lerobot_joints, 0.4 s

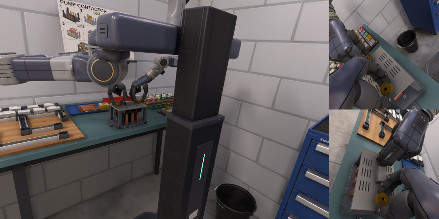R joints 56 96 -90 128 93 -49 3, 333 -67 120, 0 0 -100, 36 93 0, 20, tips 14 29 124, 24 63 125, 6 64 125, -10 42 56, -22 42 51. L joints 48 85 -84 114 110 -68 -39, 333 58 120, 0 0 -100, 21 98 0, 20, tips 16 -30 124, 24 -65 125, 6 -65 125, -10 -43 56, -22 -42 51. Torso joints 537. Base. Camera -473 450 390, 71 -63 -31, -63 -77 9
{"right_j1.pos": 56.1, "right_j2.pos": 96.2, "right_j3.pos": -90.0, "right_j4.pos": 127.9, "right_j5.pos": 92.9, "right_j6.pos": -49.3, "right_j7.pos": 3.3, "right_grip.pos": 20, "right_thumb_x.pos": 13.8, "right_thumb_y.pos": 28.7, "right_thumb_z.pos": 123.8, "right_index_x.pos": 23.8, "right_index_y.pos": 62.8, "right_index_z.pos": 125.1, "right_middle_x.pos": 5.9, "right_middle_y.pos": 63.6, "right_middle_z.pos": 125.2, "right_ring_x.pos": -10.5, "right_ring_y.pos": 42.3, "right_ring_z.pos": 56.0, "right_little_x.pos": -22.1, "right_little_y.pos": 42.1, "right_little_z.pos": 50.9, "left_j1.pos": 47.8, "left_j2.pos": 85.2, "left_j3.pos": -84.4, "left_j4.pos": 114.0, "left_j5.pos": 110.5, "left_j6.pos": -67.6, "left_j7.pos": -39.4, "left_grip.pos": 21, "left_thumb_x.pos": 16.3, "left_thumb_y.pos": -29.8, "left_thumb_z.pos": 124.1, "left_index_x.pos": 23.6, "left_index_y.pos": -64.7, "left_index_z.pos": 125.0, "left_middle_x.pos": 6.1, "left_middle_y.pos": -64.7, "left_middle_z.pos": 124.7, "left_ring_x.pos": -10.0, "left_ring_y.pos": -42.6, "left_ring_z.pos": 56.1, "left_little_x.pos": -21.8, "left_little_y.pos": -41.9, "left_little_z.pos": 51.1, "t1.pos": 537.2, "forward.pos": 0.0, "left.pos": 0.0, "turn_left.pos": 0.0}

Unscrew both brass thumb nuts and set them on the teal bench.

{"right_j1.pos": 48.3, "right_j2.pos": 86.8, "right_j3.pos": -85.5, "right_j4.pos": 112.3, "right_j5.pos": 114.6, "right_j6.pos": -68.6, "right_j7.pos": -46.1, "right_grip.pos": 5, "right_thumb_x.pos": 15.3, "right_thumb_y.pos": 47.2, "right_thumb_z.pos": 117.9, "right_index_x.pos": 22.6, "right_index_y.pos": 54.3, "right_index_z.pos": 122.7, "right_middle_x.pos": 5.7, "right_middle_y.pos": 53.6, "right_middle_z.pos": 121.2, "right_ring_x.pos": -10.7, "right_ring_y.pos": 42.5, "right_ring_z.pos": 55.7, "right_little_x.pos": -21.5, "right_little_y.pos": 41.4, "right_little_z.pos": 51.4, "left_j1.pos": 53.3, "left_j2.pos": 96.4, "left_j3.pos": -89.7, "left_j4.pos": 128.6, "left_j5.pos": 87.8, "left_j6.pos": -50.1, "left_j7.pos": 12.4, "left_grip.pos": 5, "left_thumb_x.pos": 16.3, "left_thumb_y.pos": -47.8, "left_thumb_z.pos": 118.1, "left_index_x.pos": 22.0, "left_index_y.pos": -56.6, "left_index_z.pos": 123.0, "left_middle_x.pos": 6.1, "left_middle_y.pos": -54.8, "left_middle_z.pos": 120.8, "left_ring_x.pos": -10.5, "left_ring_y.pos": -42.1, "left_ring_z.pos": 56.5, "left_little_x.pos": -21.4, "left_little_y.pos": -41.8, "left_little_z.pos": 51.2, "t1.pos": 536.5, "forward.pos": -0.1, "left.pos": 0.0, "turn_left.pos": 0.0}
